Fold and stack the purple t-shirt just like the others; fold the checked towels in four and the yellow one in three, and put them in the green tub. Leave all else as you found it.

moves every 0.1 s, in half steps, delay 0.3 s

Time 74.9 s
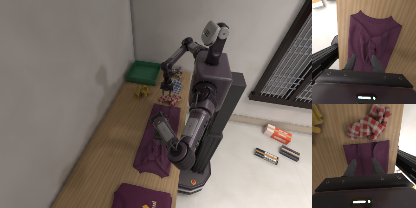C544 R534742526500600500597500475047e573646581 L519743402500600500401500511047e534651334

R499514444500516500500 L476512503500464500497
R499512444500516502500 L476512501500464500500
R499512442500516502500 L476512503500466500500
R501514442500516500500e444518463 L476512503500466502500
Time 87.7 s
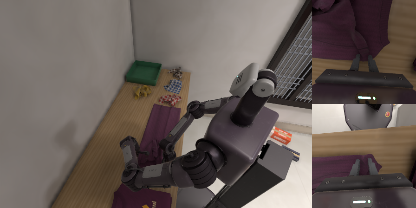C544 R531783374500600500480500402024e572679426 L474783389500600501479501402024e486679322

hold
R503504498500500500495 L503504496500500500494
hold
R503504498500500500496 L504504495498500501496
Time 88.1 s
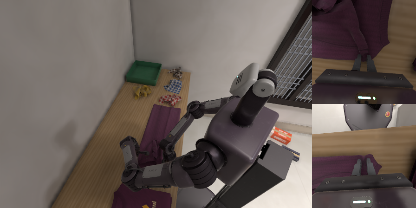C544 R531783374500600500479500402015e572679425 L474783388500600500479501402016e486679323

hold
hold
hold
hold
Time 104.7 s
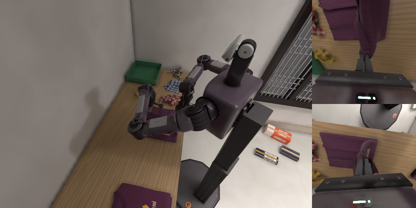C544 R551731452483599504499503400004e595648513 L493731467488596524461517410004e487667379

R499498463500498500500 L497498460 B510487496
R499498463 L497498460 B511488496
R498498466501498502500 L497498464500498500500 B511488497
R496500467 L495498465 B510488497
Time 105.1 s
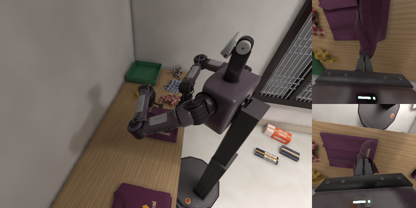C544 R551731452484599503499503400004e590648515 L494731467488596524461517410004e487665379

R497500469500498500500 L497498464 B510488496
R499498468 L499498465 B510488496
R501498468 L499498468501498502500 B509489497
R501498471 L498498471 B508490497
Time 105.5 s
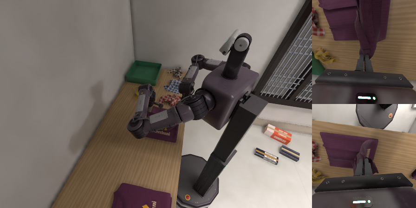C544 R550731453483598504499504400004e586649517 L493731467488596524461517410004e488664379

R499498472500498500500 L497498469 B508490497
R497498473 L498498471 B508490498
R498498475 L498498475 B508491498
R500498478 L499498477498498501500 B507492498
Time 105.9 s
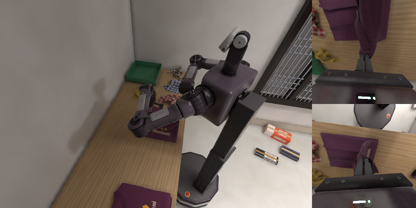C544 R551731453483599504499504400004e584650518 L494731467487596524461518410004e489661379

R501500480500498500500 L499498479 B506493498
R500500481 L500498481500500500500 B505494498
R501498483 L500498481 B505494498
R502498484 L501498483 B504495498
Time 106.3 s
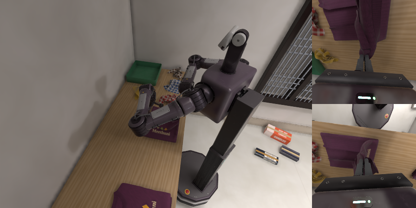C544 R551731453483599504499504400004e582651519 L494731468487596523461517409004e489659379

R502498489 L501498487 B504496499
R502498492 L502498492 B503497499
R500498493 L501498494 B502497499
R502500496 L502498496
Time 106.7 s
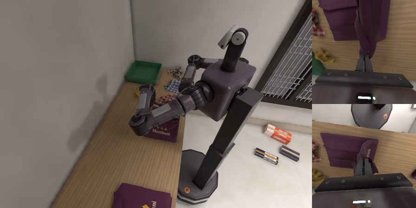C544 R551731453483599504499504400004e581651519 L494731468487596524460517410004e490657379

hold
hold
R503498498
hold
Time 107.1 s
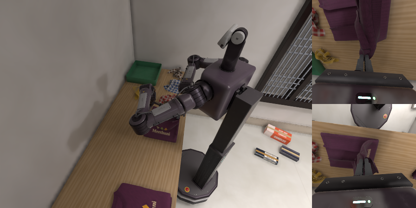C544 R551731453483599504498504400004e581651519 L494731468487596524460517410004e490656379

hold
L503498501
hold
hold
hold
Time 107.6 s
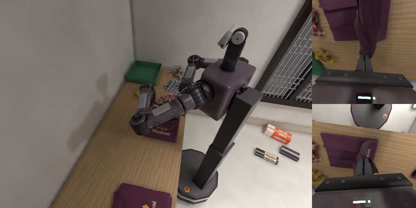C544 R551731453483599504498504400004e581651519 L494731468487596524460517410004e490657379

R505504504e502494506 L505502504
R505510511e503488508 L505508511499500498500
R507518522499502498500e508488516 L506518520497498499500
R510526529498504497500e518506524 L509528528496496498500
R513536537498504497500e528522527 L513534537494496499500
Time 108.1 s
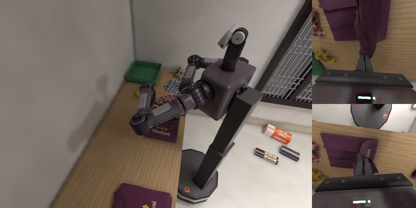C544 R551732454483599504498504400004e581650520 L494732468488596524460517410004e490658381

R513542542498504497500 L512538543494496499500
R514542543498504497500 L512540543495496496500
R513540542498504497500 L512538540495494496500
R512538540501504497500 L511536538493494497500
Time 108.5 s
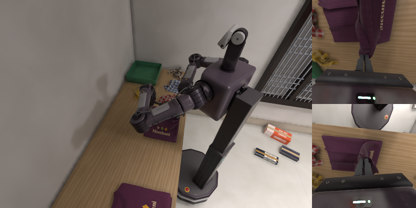C544 R552739461486599503496503400004e586653526 L495739475489597520463514408004e490665391

R511538538501504497500 L513536537493496497500
R511538538498504497500 L513536537496496498500
R512536540498504497500 L511536538496496498500
R514534539499504496500 L511534538495496496500
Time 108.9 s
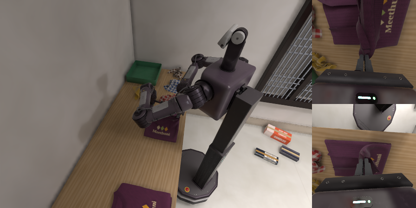C544 R555748470488599503493502400004e593656532 L497748485491599514467511406004e492671404

R513534537499504496500 L513530537495496496500
R512532536498504497500e519500514 L512530536496496498500
R512532536499504498500e518502512 L510530534497496499500
R510530537501504497500 L510530534496496498500
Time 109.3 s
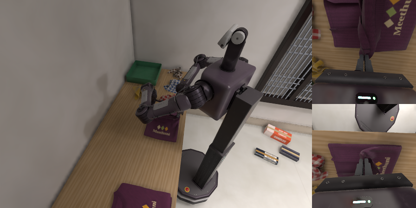C544 R557756479492600502489501401004e599658536 L500756493494599510471508405004e496675415

R510530534499504496500 L512530536496496498500
R510530534498504497500 L510528534496496498500
R510530534499504498500 L509528532
R510528534501504497500 L510526534497498499500
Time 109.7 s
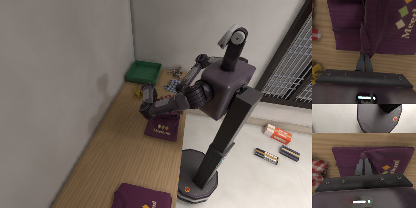C544 R559764487494600502486501401004e603659538 L501764501496600507474505404004e500678426

R511528531499504496500 L509526532496496498500
R509526532498504497500 L509526532498496497500
R509524532501504497500 L510526529498496497500
R509522525501504497500 L509520525497496499500
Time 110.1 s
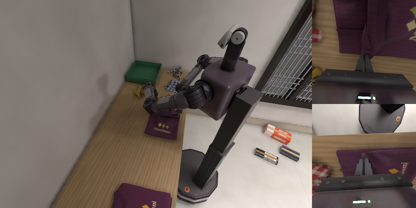C544 R560771495497600501483500401004e606662540 L503770509497600503476503403004e506679436

R509518521 L509514521497498499500
R506512516499502498500 L506510513
R503506508 L504506507
Re493496497 L501500502500498500500
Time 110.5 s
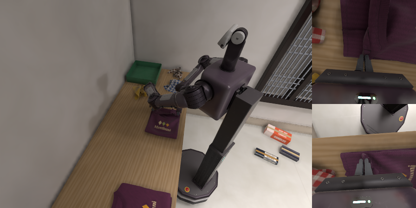C544 R562776501499600500480500402004e609663540 L505776515499600501479501402004e513678446

R502500499
hold
hold
hold
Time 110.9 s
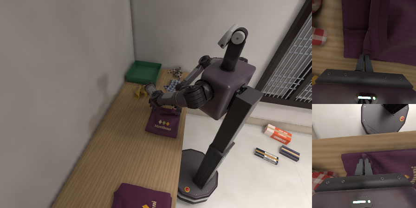C544 R562777503500600499480499402004e609663540 L505777517500600500480500402004e515677449

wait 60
R503500501502500499510 L502500499500500500510
R503502501502500499525 L503502501500500500525
R501504504500500500500 L506502506
R499506510 L508504509
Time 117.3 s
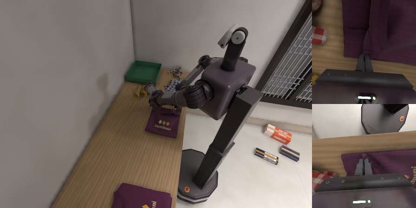C544 R562778503500600500479500402004e609663540 L505778517500600500480500402004e515677449

R500506514 L511506509
R499506517 L512504511
R498504518 L514502514
R497504521 L514500517
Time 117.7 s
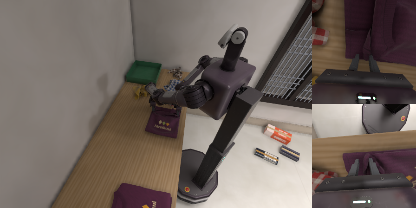C544 R562779505500600500479500402029e609663540 L507779520500600500480500402029e518677452

R497502524 L509498525503500501500
R499502527 L514500524
R500502526 L522504519500502500500e540488528
R503502527 L517502515e511506502
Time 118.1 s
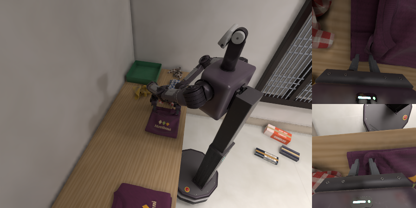C544 R561780510500600500479500402029e610663541 L508780525500600501480501402029e526674460

R502500525 L507498514e504510495
R503498522 L505496518e510504501
R504498524 L509496521501500502500
R507498524 L509494518501500502500
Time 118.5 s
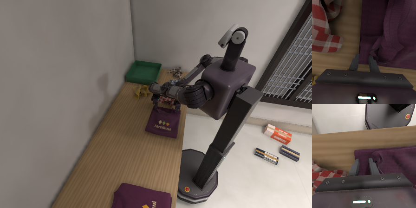C544 R562781517500600500480500402029e612662542 L511781531500600500479500402029e532673464

R507492522 L506488513500500500500
R506486516 L504484509
R503478508 L503474505e500522486
R501468504e501478509 L504464499e492540467
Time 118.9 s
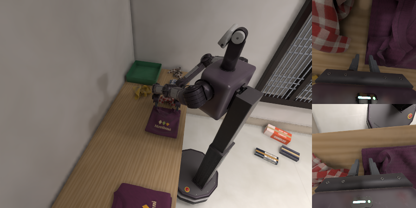C544 R563780522500600500479500402029e614660544 L513780536500600500479500402029e535674464

R498464494e498476508 L501462487e491544461
R497466485 L498464482
R499474484 L498472482
R498482487 L499480484
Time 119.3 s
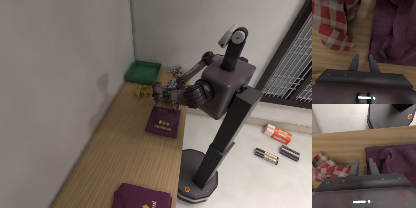C544 R563774523500600500479500402029e615656546 L513774536500600500479500402029e534683457

L499488488
hold
R501500497
hold
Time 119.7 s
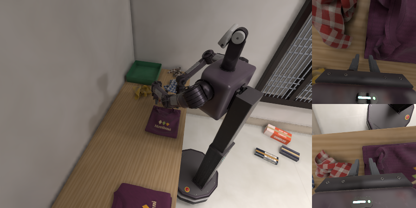C544 R563770521500600500480500402029e615654546 L513770534500600500479500402029e533688451

R501498497
hold
hold
R499498498
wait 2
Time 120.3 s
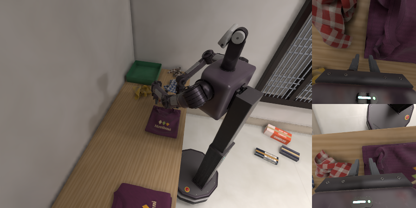C544 R563770521500600500480500402029e615654546 L513770534500600500479500402029e533688452

R501498497 L501496494
hold
L502498492500498500497
L500496486500500500497
L500494471
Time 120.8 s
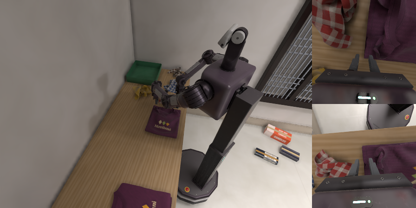C544 R562770521500600500480500402029e615654546 L513770534500600500479500402029e533688451

L500492457
L500492442500498500485
L499492433
L501494432500500500488
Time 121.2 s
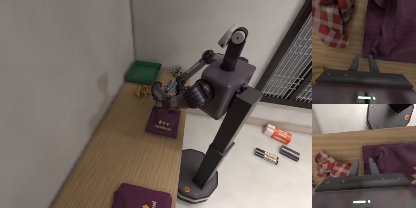C544 R562770521500600500480500402029e615654546 L513769530500600500479500402026e534693445

L502498434
L501502437
L502504438
L503506440
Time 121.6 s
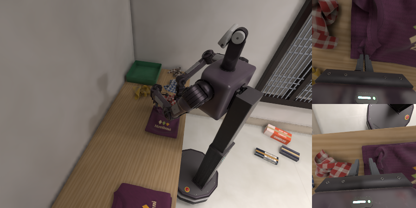C544 R562770521500600500479500402029e615654546 L513768516500600501479500402000e539702432

L504512445
L504516459
L504520473
L503524486
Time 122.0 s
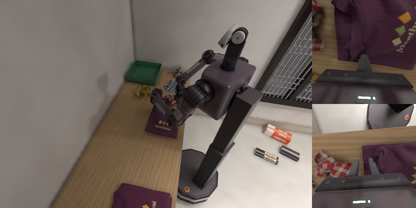C544 R562770521500600500480500402029e615654546 L513769502500600500479500402000e544706421

L503526493
L501520497e479496504
L501514497
L501506497
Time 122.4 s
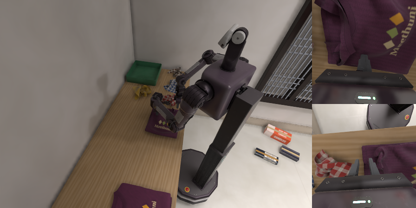C544 R562770521500600500479500402029e615654546 L514775497500600500479500402000e543707417

hold
hold
hold
L502500499
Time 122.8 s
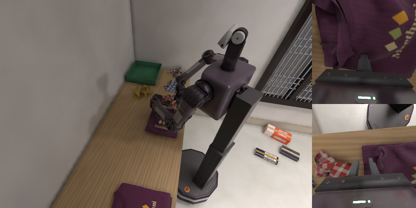C544 R562770521500600500480500402029e615654546 L513777497500600500480500402000e541706417

hold
hold
L503498501
L503498505
L503498512
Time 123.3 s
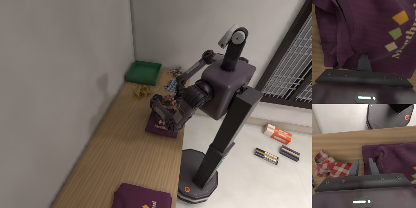C544 R562770521500600500479500402029e615654546 L513778497500600500479500402000e541706417

L504500517
L505502523
L506502527
L505500530
